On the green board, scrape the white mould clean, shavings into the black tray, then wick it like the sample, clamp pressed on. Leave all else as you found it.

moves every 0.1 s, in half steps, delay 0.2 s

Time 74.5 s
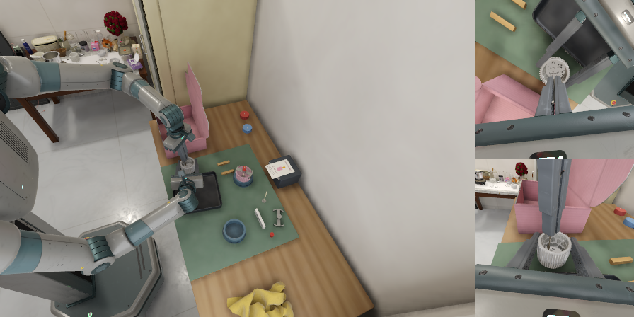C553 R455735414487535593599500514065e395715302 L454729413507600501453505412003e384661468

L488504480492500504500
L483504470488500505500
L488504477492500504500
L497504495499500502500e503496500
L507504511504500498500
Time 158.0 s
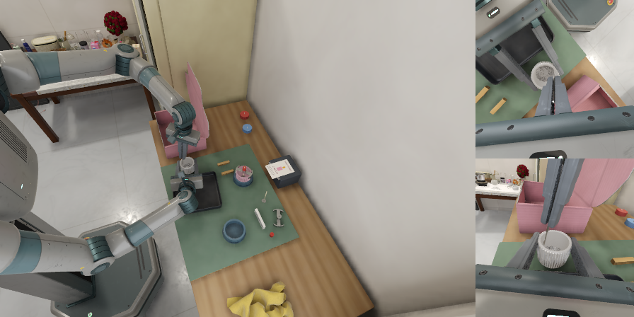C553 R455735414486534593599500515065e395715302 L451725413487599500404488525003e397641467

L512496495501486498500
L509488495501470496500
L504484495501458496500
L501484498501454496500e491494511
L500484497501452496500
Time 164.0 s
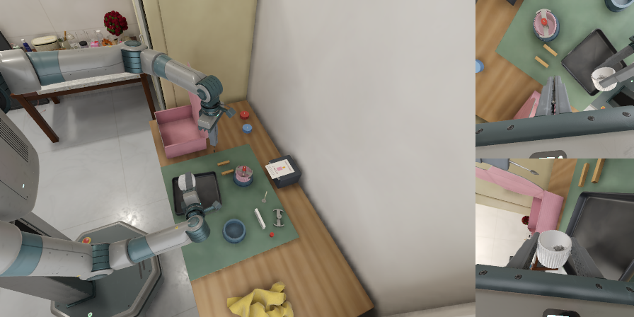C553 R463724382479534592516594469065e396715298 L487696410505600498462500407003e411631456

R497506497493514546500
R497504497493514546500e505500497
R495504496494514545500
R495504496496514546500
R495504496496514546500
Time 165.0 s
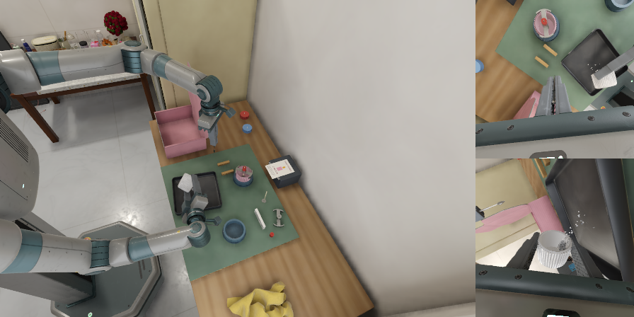C553 R462727382476527593448577465065e395715301 L487696410505600498462500407003e411631456

R495504496496514546500
R495504496496514546500
R496504499497512544500
R496502499497508532500
hold
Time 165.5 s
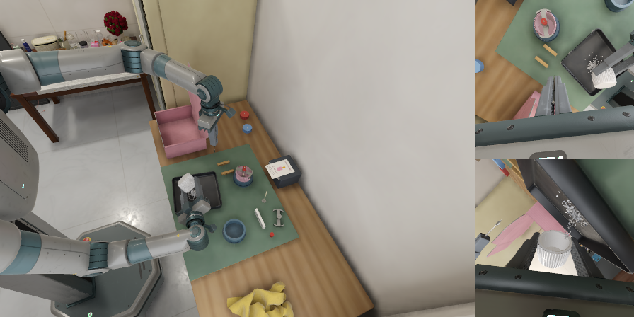C553 R462728381478522595421554469065e393716300 L487696410505600498462500407003e411631456

hold
hold
hold
hold
hold
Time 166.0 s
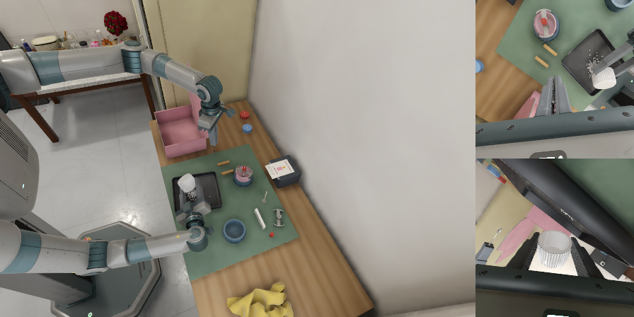C553 R462729381478521595417548470065e393716300 L487696410505600498462500407003e411631456

L497496500
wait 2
R500496500501496486500
R500494500504492470500
R503490500505488460500
R501490498506488455500
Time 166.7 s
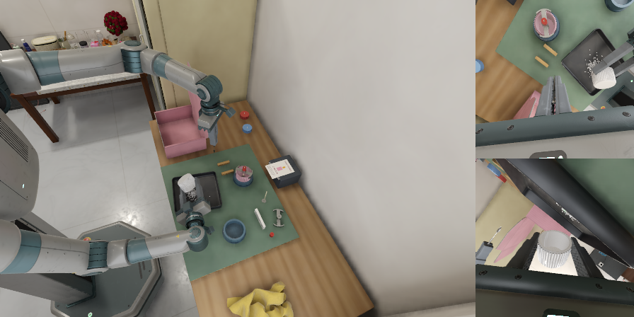C553 R462728381477522595422554469065e394716300 L487696410505600498462500407003e411631456

R501490498504488454500e515498491
R500492500504488454500e514498493
R502492501504486454500e515498494
R502492501504486454500
R503492500504486454500
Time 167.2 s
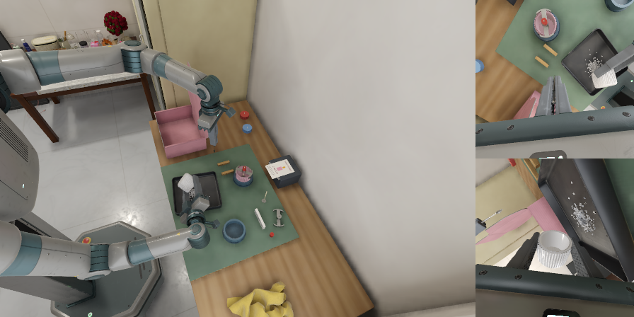C553 R462727381477527594447577465065e396716297 L487696410505600498462500407003e411631456

R503492500506488455500
R503492500506488455500
R503492500506488455500
R504492498504488454500
R508490494503488453500e513498487
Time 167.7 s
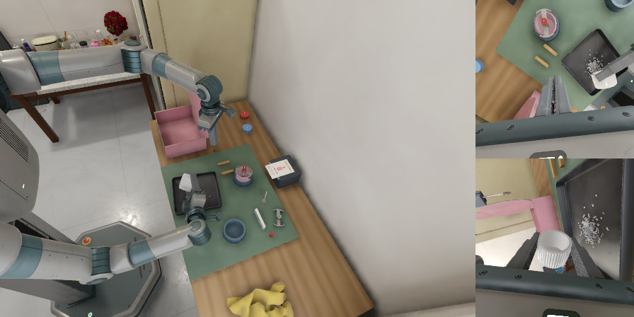C553 R463726382477531592479591464065e398716294 L487696410505600498462500407003e411631456

R520486483497494453500
R531482471490502455500
R543480460487508456500 L497498497
R548480454486510457500
R549484453486508457500
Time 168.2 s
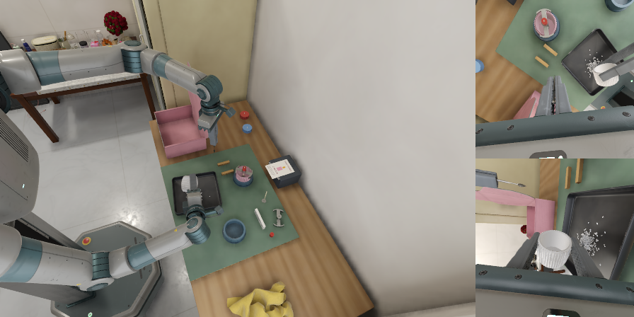C553 R468723378487541590511591460065e399716289 L487696410505600498462500407003e411631456

R549486453484510456500e507500469
R549490453486510454500e500502472
R551494451486510454500e499502470
R554496451486510454500e498502467
R555498449484510456500e496500468
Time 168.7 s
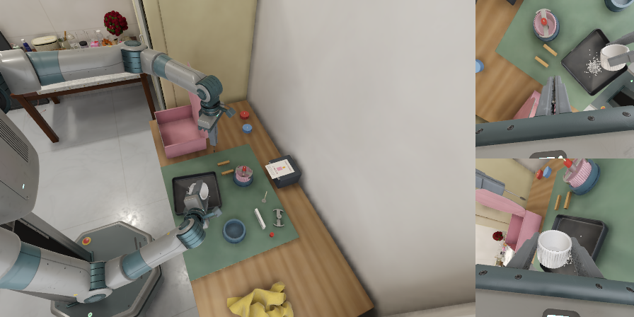C553 R479721368508552585536578449065e400716281 L487696410505600498462500407003e411631456

R553498448484510456500e493502468
R552500450484510456500e489502470
R552498450486510454500e486502470
R552498450486510454500e485502472
R552500450486510454500e482502472
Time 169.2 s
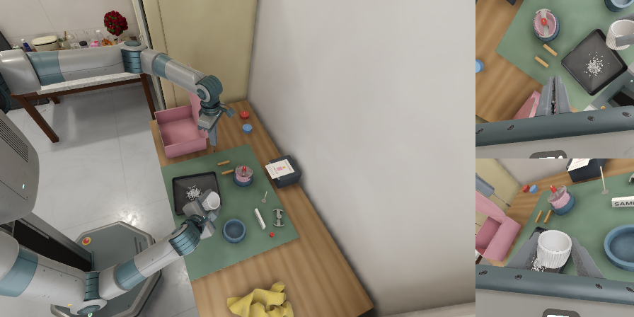C553 R491721357532555578555556438065e398717274 L487696410505600498462500407003e411631456

R552500450484510456500e480502473
R552504450484510456500e478502477
R549508450484510456500
R549512450486510454500
R548516451486510454500
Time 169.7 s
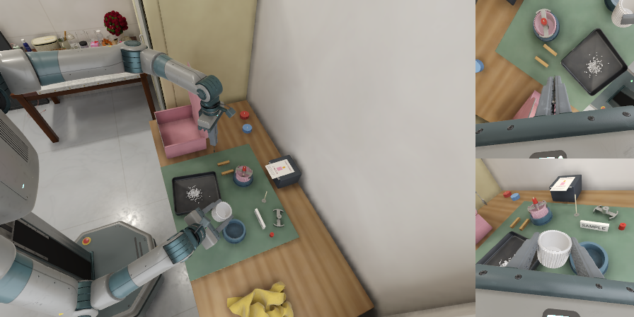C553 R503722347554549569564529429065e393717268 L487696410505600498462500407003e411631456

R547516453486510457500
R541514456486510460500
R527508470490508471500
R513504485
hold
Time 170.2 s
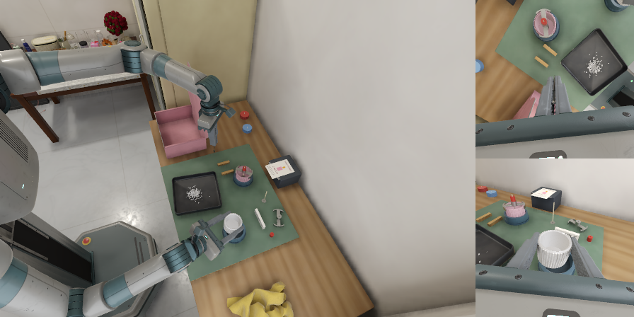C553 R512725337571536560564502423065e388717263 L487696410505600498462500407003e411631456

R498498499
hold
hold
R500506500
R502516501
R502522501
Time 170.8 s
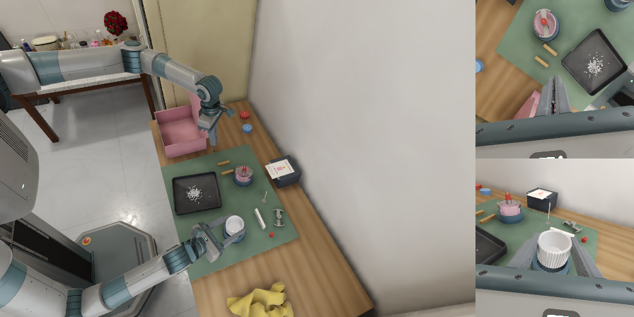C553 R513726337572535560563500423065e387718263 L487696410505600498462500407003e411631456

R499524502
R497526500
R497524500
R497520500
R498514499
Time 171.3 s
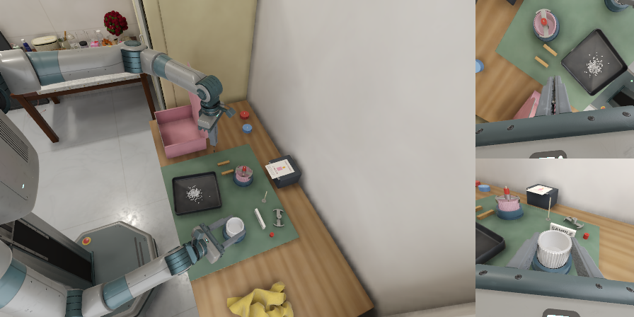C553 R513731337572535560563500423065e387718262 L487696410505600498462500407003e411631456

R498508499
hold
hold
hold
R499500502499500502523 L496492476500500497500
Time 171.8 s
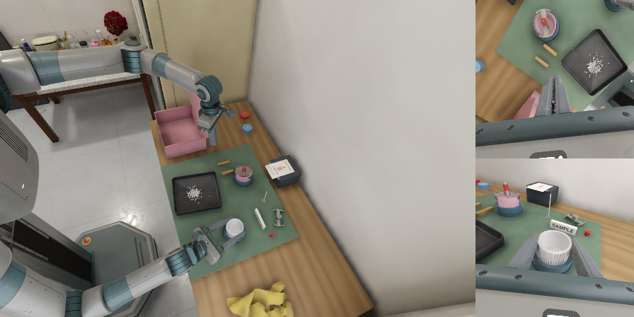C553 R513733337572535560563500423065e387717262 L487696410505600498462500407003e411631456

L495484449498500493500
L490476414499500489500
R495494496 L488474392499500486500
R483482486 L485482374498500483500e525506464
R468466473 L486492366496500483500e530510455
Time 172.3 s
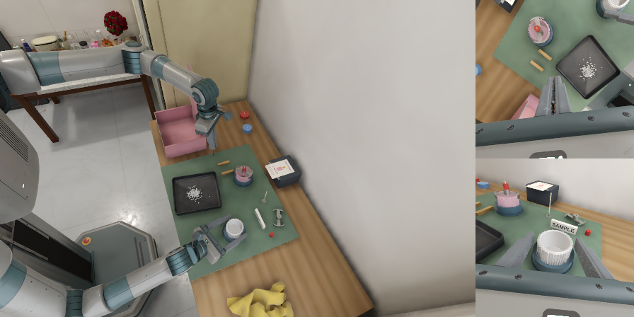C553 R513734337572535559563500423088e387718262 L486693398510599498462502407003e413631453

R451442465500496497500 L486502364496500483500
R438428465498492496500 L484506365496500483500
R435422478495482488500 L484512365497502482500
R434428495491472482469 L486518366497502482500
R433438509488462480500 L486528372496502483500
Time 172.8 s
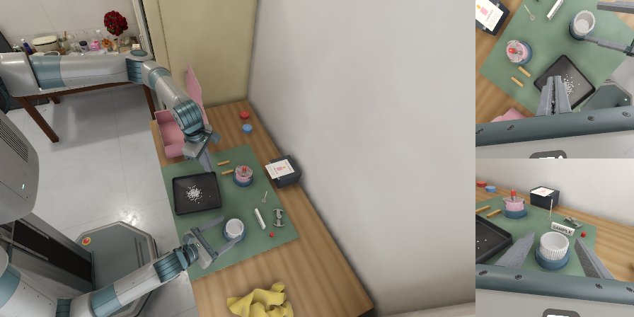C553 R504722331571534562567498425088e381717254 L483693370523597496463505407003e420634442

R429444517489460478460 L489536379497500485500
R425450518489458478470 L489536397496500486500e519530436
R422454519489458478500 L489530419497500487500e515522447
R424460517488460480500 L493518452e507516469
R428470518490464481500 L494508479
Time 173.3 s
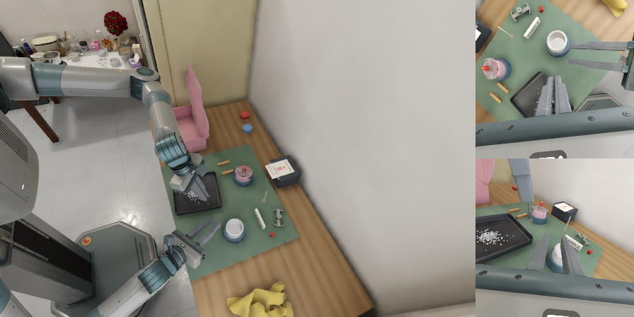C553 R489711333556531577583480447026e385707230 L482700345533594494463507407003e425641427

R449484512493476486500
R471492507
hold
R496496502500498500500
hold
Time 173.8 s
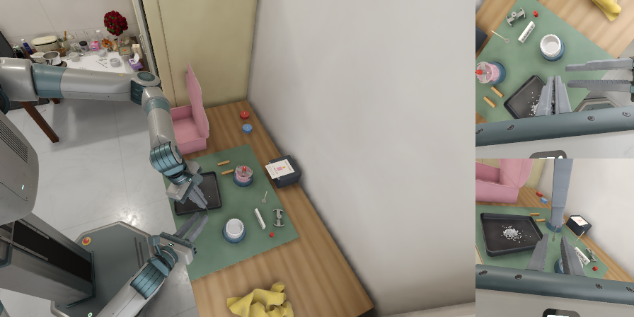C553 R480707335546530584588471462026e389701220 L481702343534594493463507407003e425642425

hold
hold
hold
R496498505 L497498503
hold
hold
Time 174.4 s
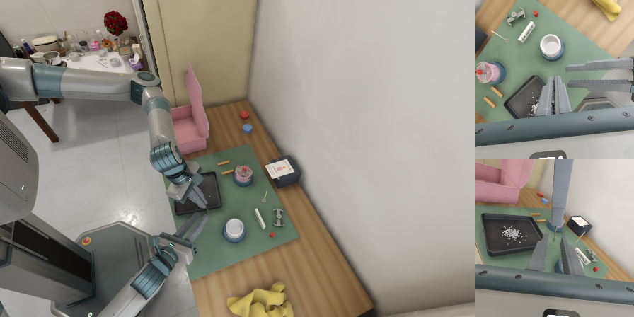C553 R480707335545530584588471463026e390700219 L481702343534594493463507407003e425642425

hold
R499496502
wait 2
R502500510
R506504518
R510506526
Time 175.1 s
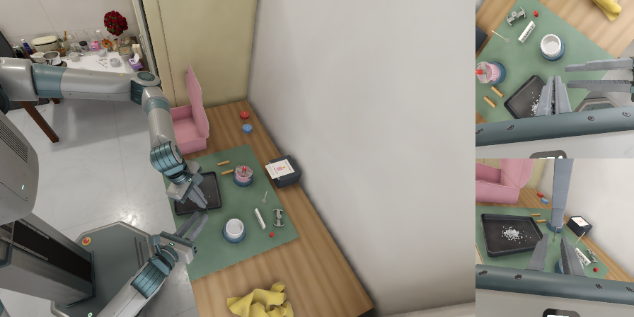C553 R480707336545530584588471463026e390701220 L481702343534594493463507407003e425642426

R512506526
R512506526
R511506525
R506504518
R502500510
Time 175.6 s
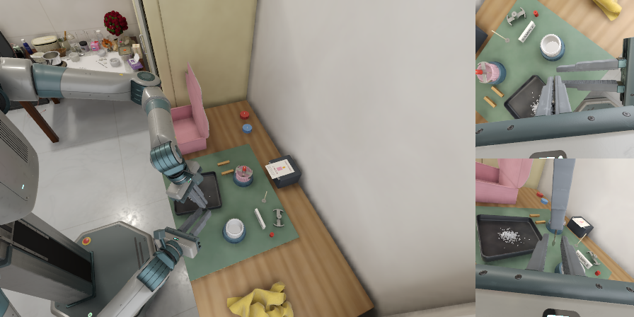C553 R483709341545530584588471463026e393704226 L481702343534594493463507407003e425642426

hold
hold
R497498500500498500474
hold
hold
hold
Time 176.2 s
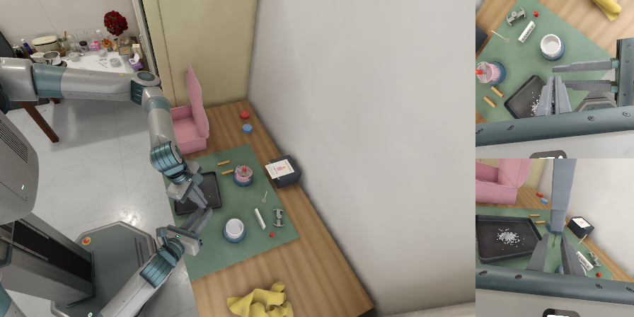C553 R483709342545530584588471463003e394704226 L481702343534594493463507407003e425642426

hold
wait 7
L496498502500500500512
hold
hold
hold
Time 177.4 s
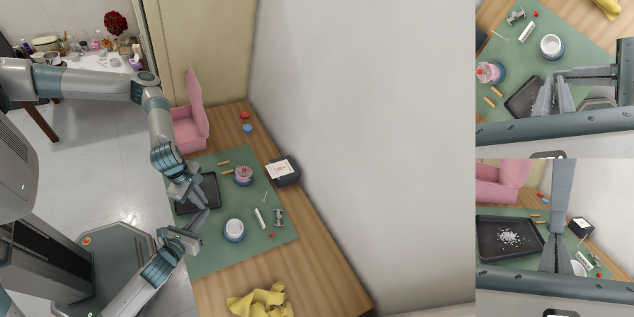C553 R483709342545530584588471463003e394704226 L481702343534594493463507407015e425642426

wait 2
L491500505
L475506511
L455502520
L436490525
R499500504494496495500 L425476528
R504502511485486487500 L419472532
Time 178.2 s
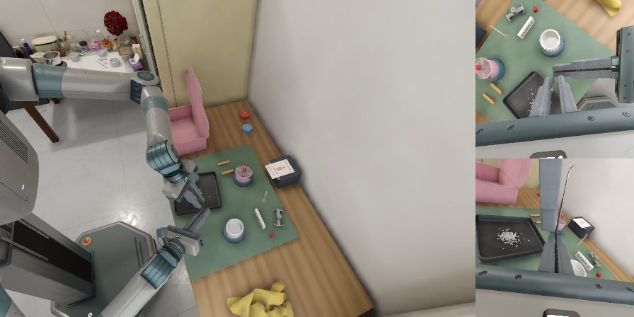C553 R483710342545530584588471463003e394704226 L475702345534594493463507407015e423643430

R510506516476478482500 L422478532
R513510519471472479500 L435488529
R513512519468470479500 L451496522
R513510519468470479500
R513510516468470479500
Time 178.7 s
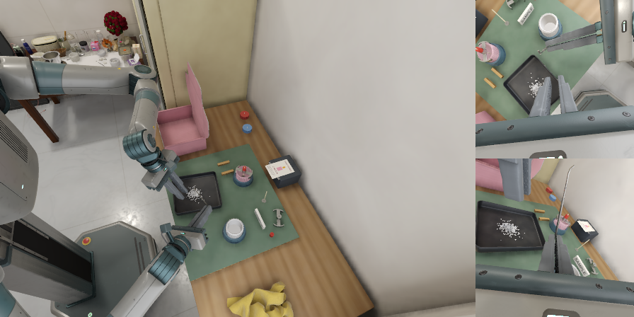C553 R486711345536539585588456482003e407698224 L461698351535594493463507407015e419644438

R513512516469470477500
R513514516469470477500
R513516516469470477500
R513516516468470479500
R511516515468470479500
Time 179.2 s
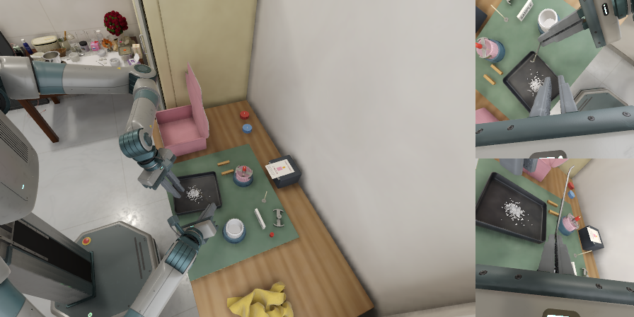C553 R489715349525553581580441513003e423690225 L459698352534594493463507407015e419644439

R513516513468470479500
R513518513469470477500
R513518513469470477500
R513518513469470477500
R514518511469470477500
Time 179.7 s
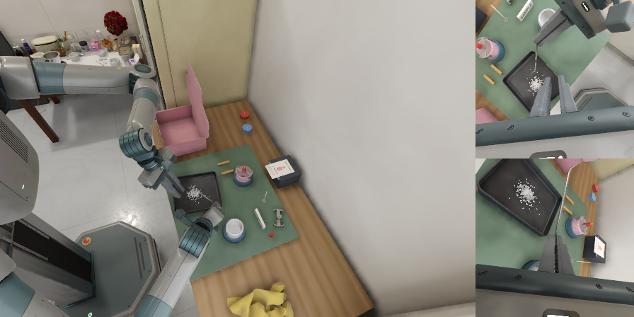C553 R492719352518567572563436543003e436685231 L459698352534594494463507407015e419644439

R515518513468470479500
R515516513468470479500
R515516513468472479500
R515516510469472477500
R515516510469470477500
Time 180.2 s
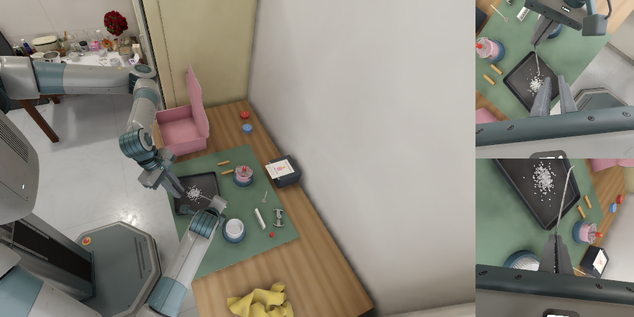C553 R496723354515579559541441569003e446680240 L459698352534594493463507407015e419644439

R517516511469470477500
R518516510469470477500
R518516512469470477500
R518514510469472477500
R517514511469472477500
